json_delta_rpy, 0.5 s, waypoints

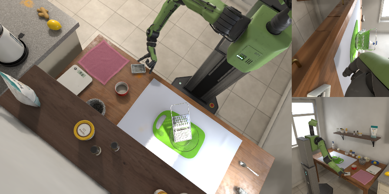R 255 -440 45, 78 -17 -61, 21 98 0, 70, tips 15 -11 123, 15 105 124, 6 43 74, -10 40 66. Camera 834 -176 1274, -31 -10 -94, -58 81 11

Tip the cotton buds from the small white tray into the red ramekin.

{"arm": {"position": {"x": -3.8, "y": -1.0, "z": -1.6}, "rotation": {"roll": 0.1, "pitch": 0.3, "yaw": 0.0}, "thumb": {"thumb_x": 0.0, "thumb_y": -0.6, "thumb_z": -0.5}, "index": {"index_x": 0.0, "index_y": -0.6, "index_z": -0.2}, "middle": {"middle_x": 0.0, "middle_y": -0.1, "middle_z": -0.4}, "ring": {"ring_x": -0.1, "ring_y": 0.4, "ring_z": 0.5}}}
